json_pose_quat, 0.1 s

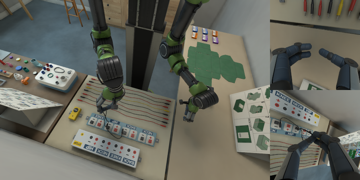R 480 -55 262, 42 -41 -81, 33 -76 55, 0, tips 0 -6 146, 12 3 147, -12 2 147. L 313 396 82, 31 0 -95, -95 1 -31, 18, tips 0 18 130, 12 -16 130, -12 -17 131. Base. Camera 664 124 810, -52 -10 -85, -28 96 6
{"right": {"position": [0.480, -0.055, 0.262], "rotation": [0.259, 0.925, 0.224, 0.165], "gripper": 0.000, "thumb": [0.000, -0.006, 0.146], "index": [0.012, 0.003, 0.147], "middle": [-0.012, 0.002, 0.147]}, "left": {"position": [0.313, 0.396, 0.082], "rotation": [0.112, -0.695, 0.701, -0.112], "gripper": 0.018, "thumb": [0.000, 0.018, 0.130], "index": [0.012, -0.016, 0.130], "middle": [-0.012, -0.017, 0.131]}, "base": [0.000, 0.000, 0.000]}

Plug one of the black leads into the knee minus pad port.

{"right": {"position": [0.481, -0.032, 0.282], "rotation": [0.188, 0.931, 0.228, 0.213], "thumb": [0.000, 0.008, 0.139], "index": [0.012, -0.009, 0.142], "middle": [-0.012, -0.009, 0.142]}, "left": {"index": [0.012, -0.017, 0.130]}}
